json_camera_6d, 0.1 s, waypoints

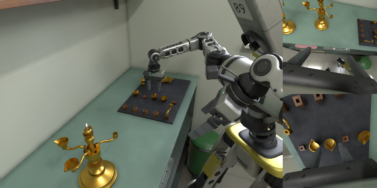R 77 -32 1163, 3 86 51, -92 -17 35, 51. L 161 74 523, -47 57 67, 50 -46 74, 110. Base. Camera 665, -3 -86 -52
{"right": {"position": [0.077, -0.032, 1.163], "rotation": [-0.388, 0.480, -0.787, -0.921, -0.170, 0.350], "gripper": 0.051}, "left": {"position": [0.161, 0.074, 0.523], "rotation": [-0.728, -0.683, 0.067, 0.498, -0.459, 0.736], "gripper": 0.110}, "base": [0.000, 0.000, 0.000]}

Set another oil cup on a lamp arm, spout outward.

{"right": {"position": [0.079, -0.022, 1.172], "rotation": [-0.388, 0.483, -0.785, -0.921, -0.170, 0.351], "gripper": 0.051}, "left": {"position": [0.161, 0.074, 0.523], "rotation": [-0.732, -0.678, 0.067, 0.495, -0.461, 0.737], "gripper": 0.110}, "base": [0.000, 0.000, 0.000]}
